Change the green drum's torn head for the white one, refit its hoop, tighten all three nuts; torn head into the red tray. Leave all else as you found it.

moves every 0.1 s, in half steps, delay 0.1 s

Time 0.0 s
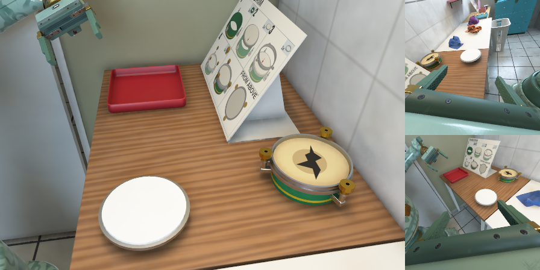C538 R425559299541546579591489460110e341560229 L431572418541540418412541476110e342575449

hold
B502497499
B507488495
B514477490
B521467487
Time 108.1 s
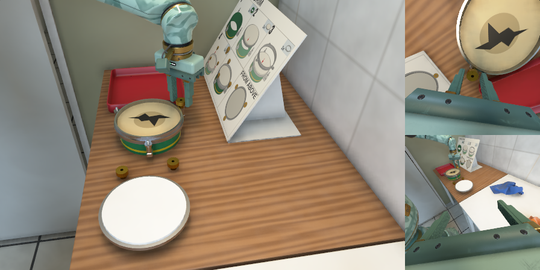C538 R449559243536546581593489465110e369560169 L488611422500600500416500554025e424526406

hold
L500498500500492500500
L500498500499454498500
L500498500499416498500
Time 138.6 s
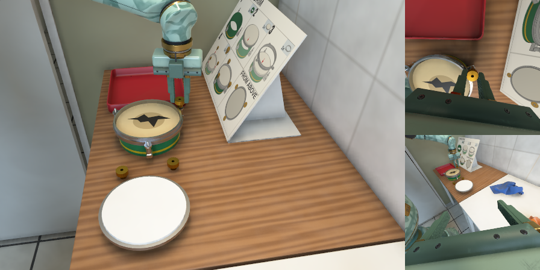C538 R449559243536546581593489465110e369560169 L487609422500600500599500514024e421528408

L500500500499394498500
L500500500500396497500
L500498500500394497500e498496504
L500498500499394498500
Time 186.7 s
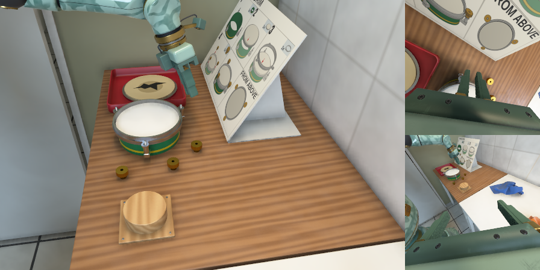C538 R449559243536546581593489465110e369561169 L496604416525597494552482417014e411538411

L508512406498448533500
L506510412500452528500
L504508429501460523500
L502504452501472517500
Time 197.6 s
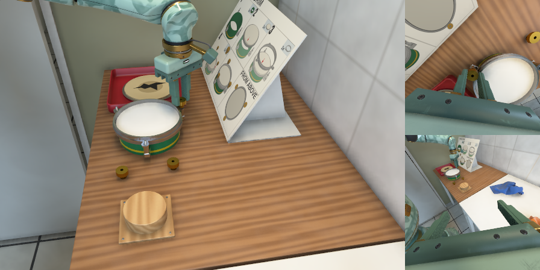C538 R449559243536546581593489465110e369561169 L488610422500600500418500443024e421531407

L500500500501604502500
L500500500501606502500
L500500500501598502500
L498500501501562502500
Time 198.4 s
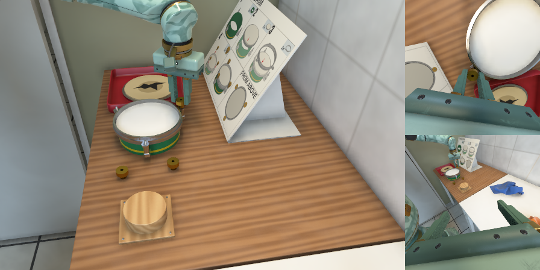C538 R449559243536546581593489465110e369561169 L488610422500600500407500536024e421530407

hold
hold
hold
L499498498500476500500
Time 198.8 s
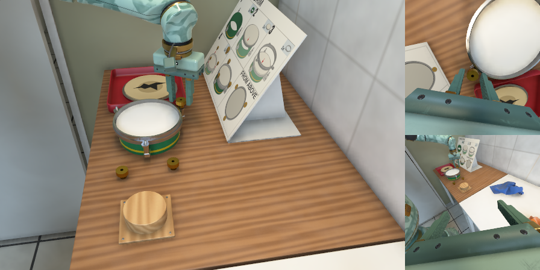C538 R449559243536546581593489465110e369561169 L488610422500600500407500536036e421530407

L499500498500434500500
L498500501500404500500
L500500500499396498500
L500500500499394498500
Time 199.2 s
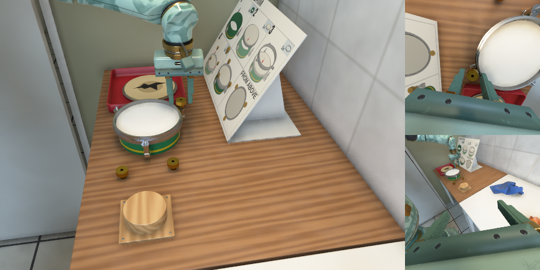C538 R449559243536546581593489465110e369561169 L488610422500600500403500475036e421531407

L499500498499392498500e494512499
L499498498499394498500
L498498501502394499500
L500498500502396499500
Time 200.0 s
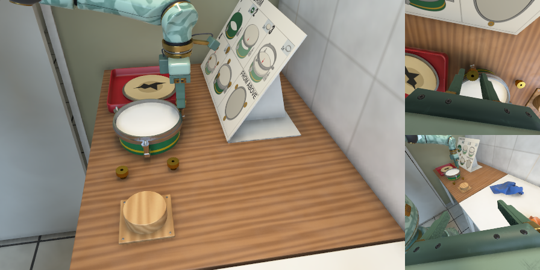C538 R449559243536546581593489465110e369561169 L488610421500600499529499404036e420534407

L498500501500394500500
L498500501502394499500
L500498500502394499500
L500498500499394498500
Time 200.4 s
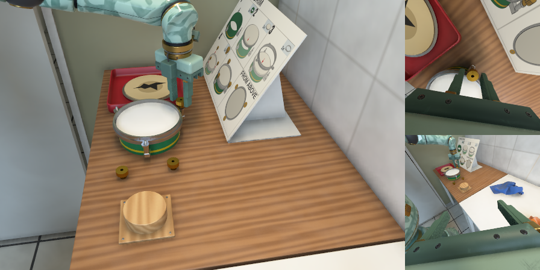C538 R449559243536546581593489465110e369561169 L488610422500600500590500456036e420535406

L499500498499394498500
L499500498500394500500
L499500498500396500500
L500500500499396498500
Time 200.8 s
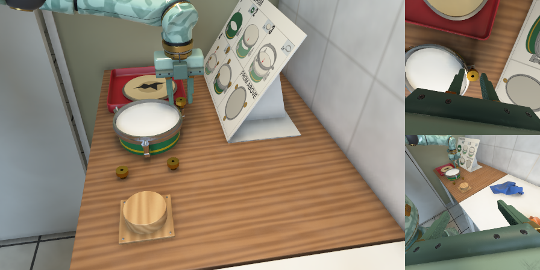C538 R449559243536546581593489465110e369561169 L488610422500600500594500534036e420536406

L500498500499396498500
L499498498500394500500e495512494
L499500498502394499500
L499500498499394498500
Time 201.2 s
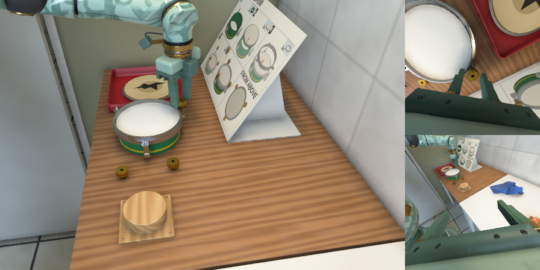C538 R449559243536546581593489465110e369561169 L488610421500600500541500591036e419539405

L500500500499394498500
L498500501500418500500
L499500498500460500500
hold
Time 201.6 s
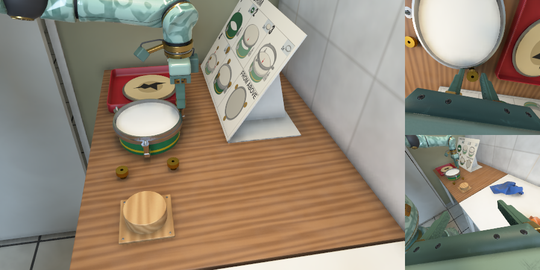C538 R449559243536546581593489465110e369561169 L488610421500600500485500599036e419540404

L500498500
hold
L500498500500500500479
hold
hold
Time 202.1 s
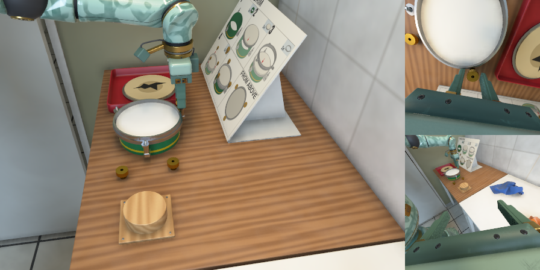C538 R449559243536546581593489465110e369561169 L488610421500600500484500599024e419540404

hold
L500500500500524500500
L500500500500568500500
L500500500500598500500
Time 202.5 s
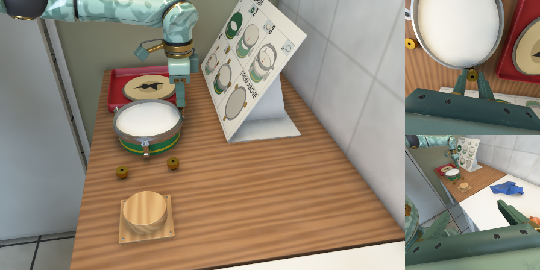C538 R449559243536546581593489465110e369561169 L488610421500600500508500600024e419539405

L500500500501604502500
L498500501501604502500
L497500500501604502500
L497500500501604502500
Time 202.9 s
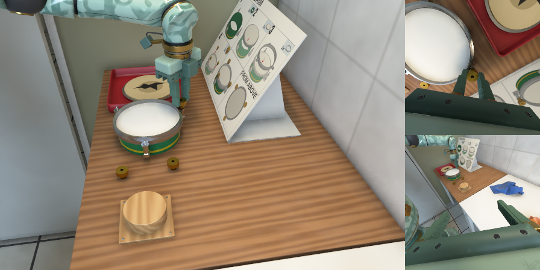C538 R449559243536546581593489465110e369561169 L488610421500600500577500563024e419537406

L500500500501606502500
L500500500501606502500
L500500500501606502500
L498500501501604502500
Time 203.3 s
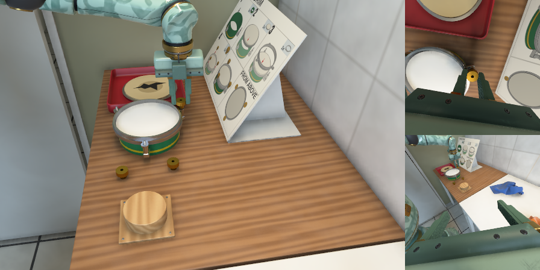C538 R449559243536546581593489465110e369561169 L488610421500600500599500488024e420536406

L497500500501604502500
L497500500501606502500
L498500501501606502500
L498500501501604502500
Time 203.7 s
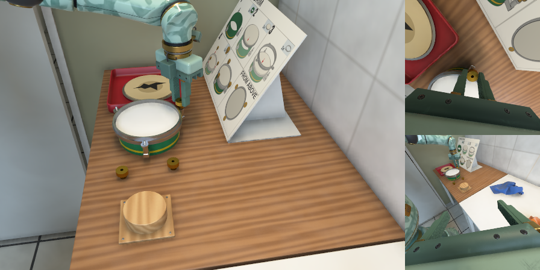C538 R449559243536546581593489465110e369561169 L488610421501600499560499420024e420534407

L498500501503604503500
L498500501503606503500
L498500501503606500500
L498498501503604500500
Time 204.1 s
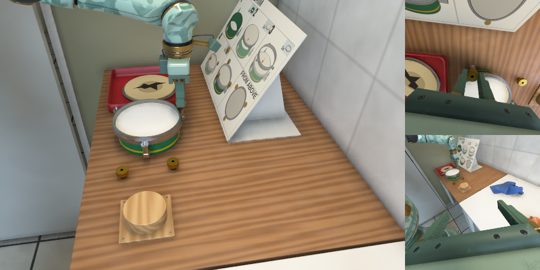C538 R449559243536546581593489465110e369561169 L488610421500600499483500401024e420533407

L498498501501604502500
L500498500501606502500
L501498502501604502500
L501498502501606502500
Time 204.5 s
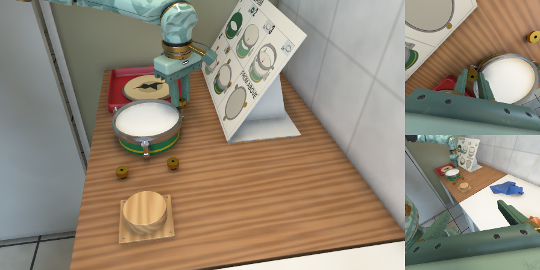C538 R449559243536546581593489465110e369561169 L488610421500600500418500443024e421532407

L500498500501606502500
L500498500501606502500
L500498500501606502500
L500498500501580502500
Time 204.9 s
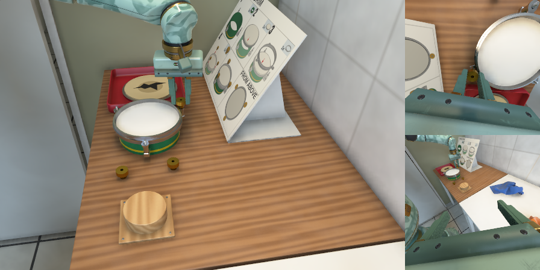C538 R449559243536546581593489465110e369561169 L488610421500600500402500520024e421530407

L500498500501540502500
hold
hold
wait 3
L497496500
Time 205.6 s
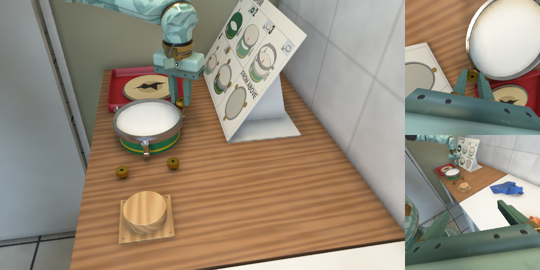C538 R449559243536546581593489465110e369561169 L488610421500600500407500536024e421530407

hold
hold
L500498500498500501512
hold
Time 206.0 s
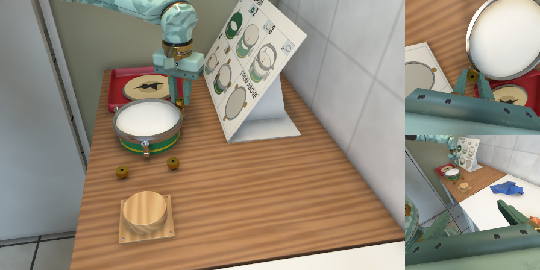C538 R449559243536546581593489465110e369561169 L488610422500600500407500536036e421530407

L499498498500500500500
hold
L498500501500492500500
L500500500500456500500
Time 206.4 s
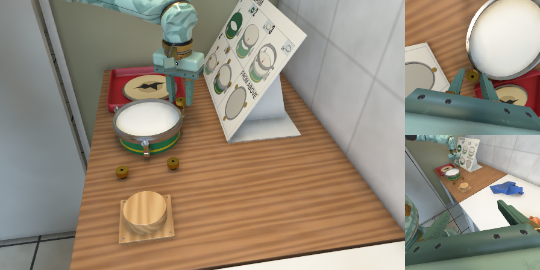C538 R449559243536546581593489465110e369561169 L488610422500600500406500534036e421530407

L499498498500416500500
L499498498499398498500e494512499
L500500500499396498500
L498500501499394498500
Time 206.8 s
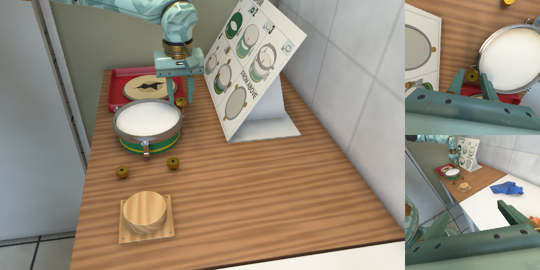C538 R449559243536546581593489465110e369560169 L488610421500600499407500465036e421532407

L500500500502394499500
L500498500502394499500
L499498498499396498500
L497500500499396498500
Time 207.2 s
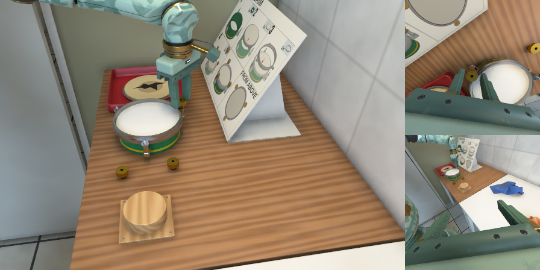C538 R449559243536546581593489465110e369561169 L488610421500600500461500408036e420533407

L498500501499394498500
L500498500500394497500
L500498500502394499500
L500500500500396500500
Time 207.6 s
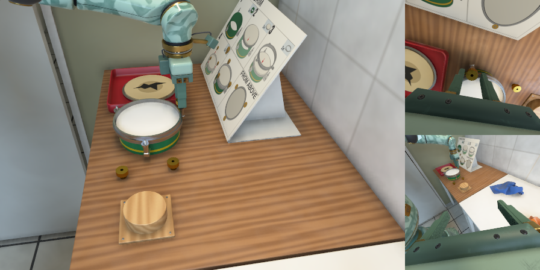C538 R449559243536546581593489465110e369561169 L488610421500600500539500408036e420534407

L499500498499394498500
L499498498499392498500
L498498501499394498500
L498500501500396500500
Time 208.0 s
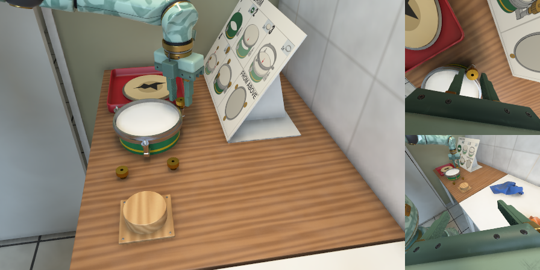C538 R449559243536546581593489465110e369561169 L488610421500600500594500465036e420535406

L499500498500396500500
L500500497500394497500
L500498500500394497500
L498498501500396500500
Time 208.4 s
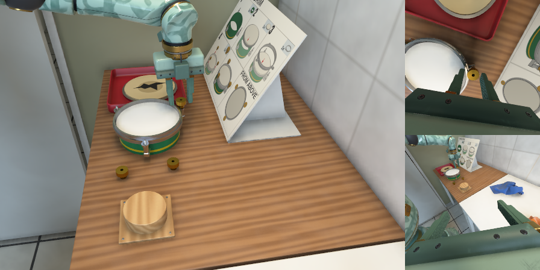C538 R449559243536546581593489465110e369561169 L488610421501600500590499543036e419537406

L499500498499394498500
L502500499499394498500
L500498500499396498500
L499498498500396500500e498514494
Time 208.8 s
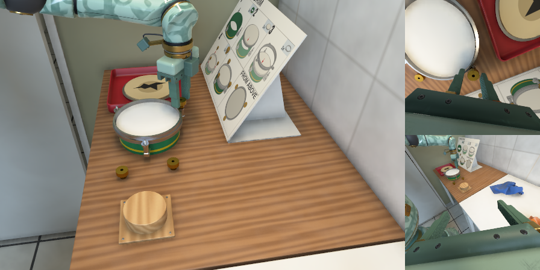C538 R449559243536546581593489465110e369561169 L488610421500600500531500595036e419538405

L498500501500404500500
L498500501500438500500
hold
L499500498
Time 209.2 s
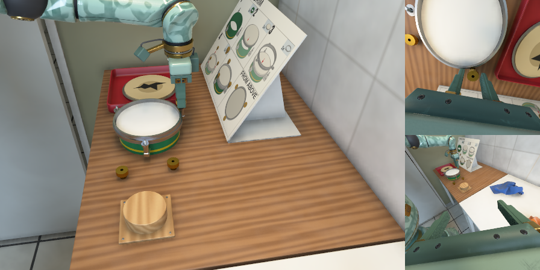C538 R449559243536546581593489465110e369561169 L488609422500600500484500599036e419540404

L499500498
L500498500500500500479
hold
hold
